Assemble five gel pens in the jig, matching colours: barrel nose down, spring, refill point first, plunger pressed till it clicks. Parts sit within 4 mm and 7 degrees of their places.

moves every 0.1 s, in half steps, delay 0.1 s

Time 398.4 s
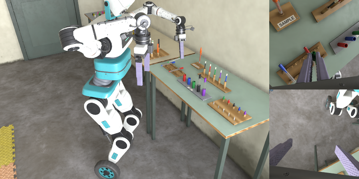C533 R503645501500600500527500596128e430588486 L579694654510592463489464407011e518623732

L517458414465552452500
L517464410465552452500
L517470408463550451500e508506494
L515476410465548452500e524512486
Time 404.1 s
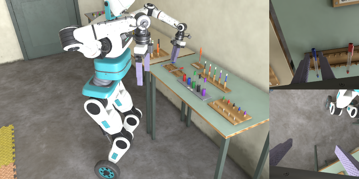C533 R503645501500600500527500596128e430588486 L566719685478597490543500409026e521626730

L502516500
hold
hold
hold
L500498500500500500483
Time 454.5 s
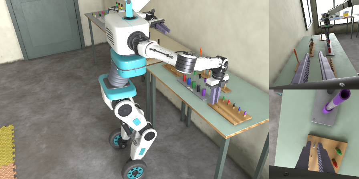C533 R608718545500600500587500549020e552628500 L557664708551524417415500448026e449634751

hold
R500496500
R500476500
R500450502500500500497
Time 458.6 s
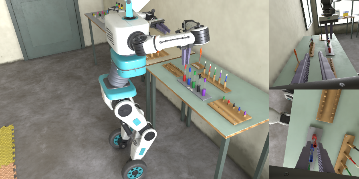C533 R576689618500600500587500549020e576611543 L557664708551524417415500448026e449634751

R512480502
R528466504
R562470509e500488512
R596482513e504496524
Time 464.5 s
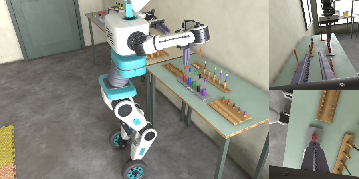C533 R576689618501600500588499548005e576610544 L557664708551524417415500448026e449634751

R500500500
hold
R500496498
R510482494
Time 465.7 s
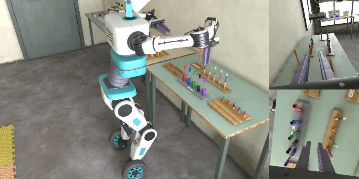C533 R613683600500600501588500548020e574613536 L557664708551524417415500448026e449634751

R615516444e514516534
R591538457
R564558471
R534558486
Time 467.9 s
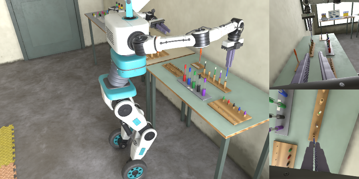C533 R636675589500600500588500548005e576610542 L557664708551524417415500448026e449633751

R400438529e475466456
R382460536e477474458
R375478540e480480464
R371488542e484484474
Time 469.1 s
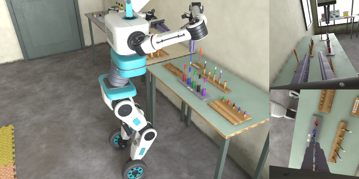C533 R582661606500600500588500548005e569600532 L557664708551524417415500448026e449634751

hold
R500510500500500498500
R500522502
R500532500
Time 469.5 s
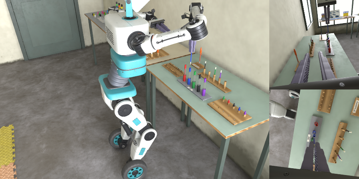C533 R582663606501600500588500548005e569601532 L557664708551524417415500448026e449634751

R502538500
R502546500
R500556500
R500562500
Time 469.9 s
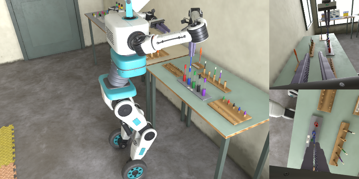C533 R582674606501600500588500548005e571605532 L557664708551524417415500448026e449634751

R500564500
R498558500
R500548500e504514500
R500536500
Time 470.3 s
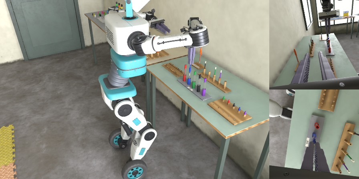C533 R582685606500600500588500548005e572610532 L557664708551524417415500448026e449634751

R500522502
R500510500
hold
hold
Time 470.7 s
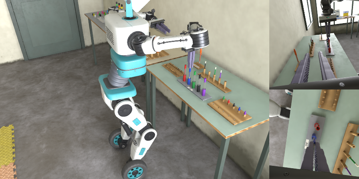C533 R582689606501600500588500548005e573611532 L557664708551524417415500448026e449634751

R500500500500500500515
hold
hold
hold
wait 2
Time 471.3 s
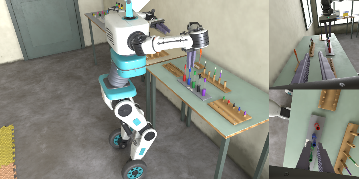C533 R582689606501600500588500548020e573611532 L557664708551524417415500448026e449634751

R502496500
R510480502
R526466504
R562470509
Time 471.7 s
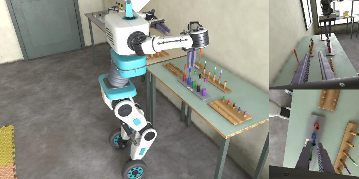C533 R584686606501600500588500548020e572610533 L557664708551524417415500448026e449634751

R596482515
R614494516e517506544
R620500516e517506552
R618510514e517510560
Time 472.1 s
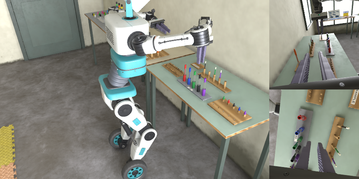C533 R608683610500600500588500548020e576611542 L557664708551524417415500448026e449634751

R608520515
R578542511
R546558505502500498500
R522556502
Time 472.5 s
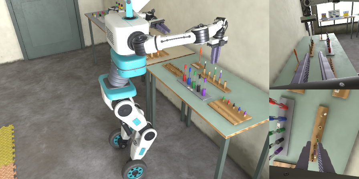C533 R624689612499600500588501548020e579617553 L557664708551524417415500448026e449634751

R508540502
R502520502
R500506500
hold
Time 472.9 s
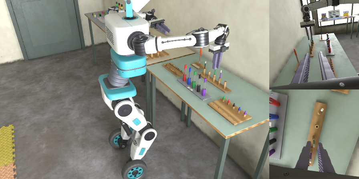C533 R626697612500600501588500548020e580620554 L557664708551524417415500448026e449634751

hold
R500500500500500500486
hold
hold
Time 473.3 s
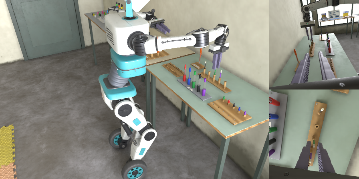C533 R626697612500600501588500548006e579620554 L557664708551524417415500448026e449634751

hold
R500496500
R500472500
R500442500
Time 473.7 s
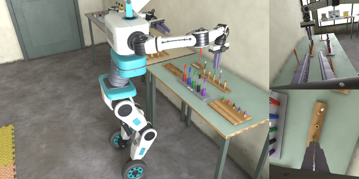C533 R626694612500600500588500548005e579619554 L557664708551524417415500448026e449634751

R498408500e492452502
R494384498
R466386484
R434406469
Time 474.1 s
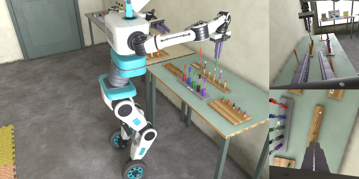C533 R623672611501600501588499548005e577608551 L557664708551524417415500448026e449634751

R407436455
R389462448e467476410
R385480446e463484413
R389492450e463496421
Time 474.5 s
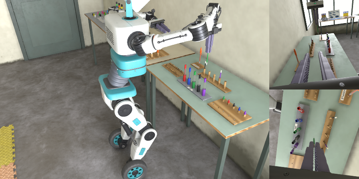C533 R601661600502600501588498548005e570603532 L557664708551524417415500448026e450634751

R413498459
R442502473
R472502488
R490502498
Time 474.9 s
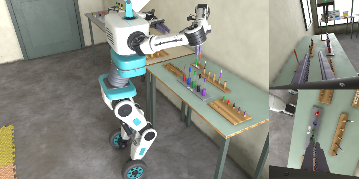C533 R588661594500600501588499548005e565603522 L557664708551524417415500448026e449634751

R498502500
hold
hold
hold
R500510500
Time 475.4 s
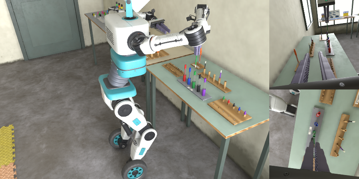C533 R588661594500600501588500548005e565603523 L557664708551524417415500448026e449634751

R500522500500500498500
R500532500
R502538500
R500546500
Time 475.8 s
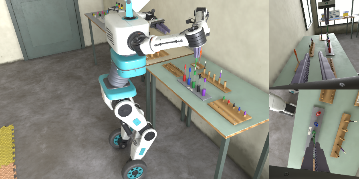C533 R588668594501600500588499548005e566606522 L557664708551524417415500448026e449634751

R500554500
R500562502
R500566502e506518500
R500558500
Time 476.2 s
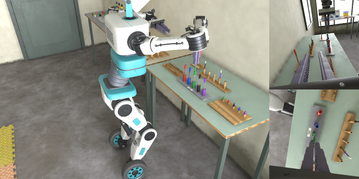C533 R588682594501600500588499548005e567611522 L557664708551524417415500448026e449634751

R500548500
R500536500
R500522500
R500510500
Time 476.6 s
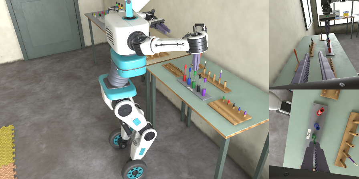C533 R588689594501600500588499548005e568614522 L557664708551524417415500448026e449633751

hold
hold
R500498500500500500515
hold
R500500500
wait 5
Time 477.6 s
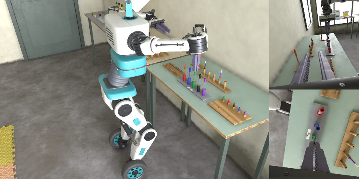C533 R588689594501600500588499548013e568614522 L557664708551524417415500448026e449633751

hold
hold
R502496502
R508480512
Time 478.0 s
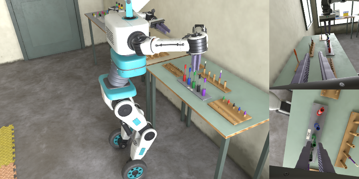C533 R588689594501600500588499548020e568614522 L557664708551524417415500448026e449633751

R518466526
R539470557
R559484587e537482593
R569494605
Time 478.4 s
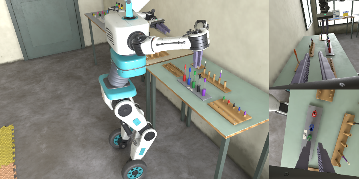C533 R594683603501600500588499548020e573610534 L556664707551524417415500448026e449634751

R571498607500500500500
R571506607
R567516601
R551540575
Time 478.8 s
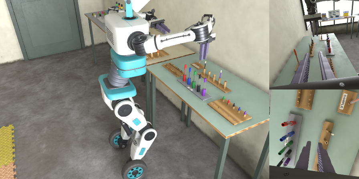C533 R609684627499600500588501548020e579613562 L557664708551524417415500448026e449634751

R533560548e503532560
R518558522e502528530
R508542506e502516508
R502522500e502506500
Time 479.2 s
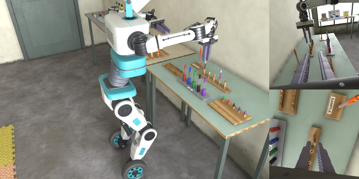C533 R615695636500600500588500548020e579619571 L557664708551524417415500448026e449634751

Re502504498
R500502500500500500500
hold
R500500500
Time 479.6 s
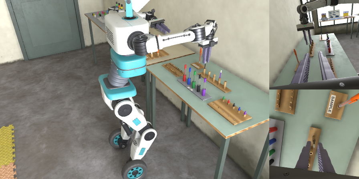C533 R615697636500600500588500548020e579619571 L557664708551524417415500448026e449633751

R500498500500500500486
hold
R500500500
hold
hold
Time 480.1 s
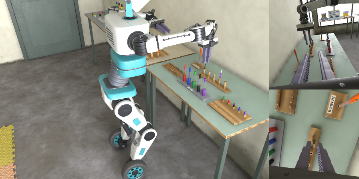C533 R615696636500600500588500548008e579619571 L557664708551524417415500448026e449634751

hold
R500496500
R500472500
R500442500
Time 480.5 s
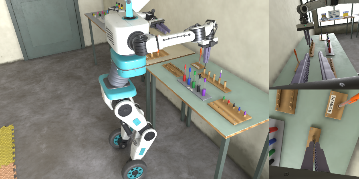C533 R615692636500600500588500548005e579618570 L557664708551524417415500448026e449634751

R500408500
R498388492e488444496
R484392464
R471412432
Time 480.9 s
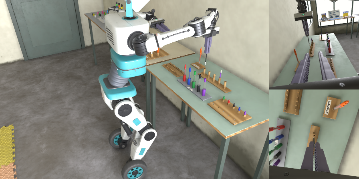C533 R614672633501600500588499548005e577608567 L557664708551524417415500448026e449634751

R461438403
R452460387
R448478379e472490376
R446488377e462498377
